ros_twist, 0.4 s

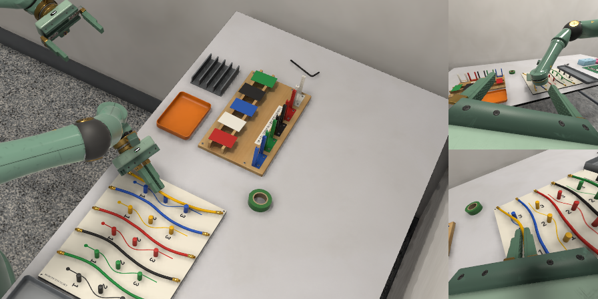R 572 -188 42, 34 -79 -52, -92 -39 0, 5. L 492 181 236, 40 -91 -8, -89 -37 -25, 110. Camera 122 -1245 1583, 33 55 -76, 91 -39 11

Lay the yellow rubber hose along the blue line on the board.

right_twist: {linear: {x: -0.017, y: -0.012, z: -0.037}, angular: {x: 0.40, y: 0.14, z: -0.07}}
right_gripper: {position: 0.000}
left_twist: {linear: {x: 0.000, y: 0.000, z: 0.000}, angular: {x: 0.00, y: 0.00, z: 0.00}}
left_gripper: {position: 0.110}
